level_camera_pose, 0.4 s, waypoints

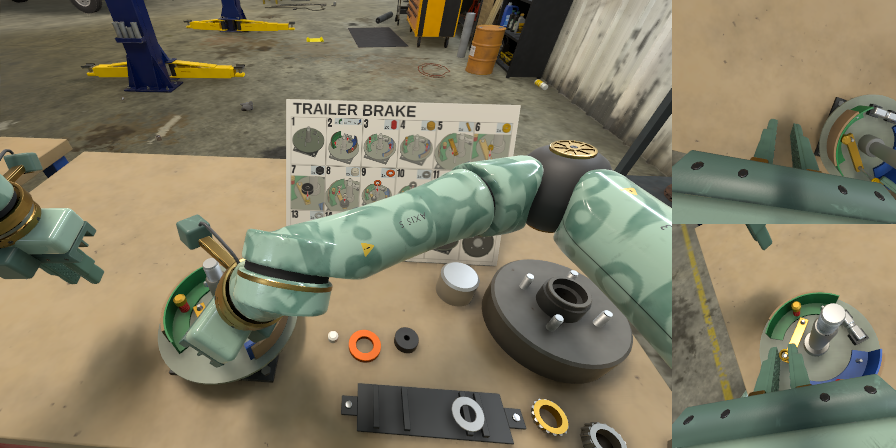R -163 365 212, -59 78 21, 33 0 94, 13. L -353 344 277, -1 98 22, 100 0 2, 20. Base. Head -12 42. Camera 1298, 0 67 74, 100 0 0
R459591303441578521533500594013 L412586319499598522600500502020 B500500500 E500500

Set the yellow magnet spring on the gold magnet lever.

R459599303441578521533500594009
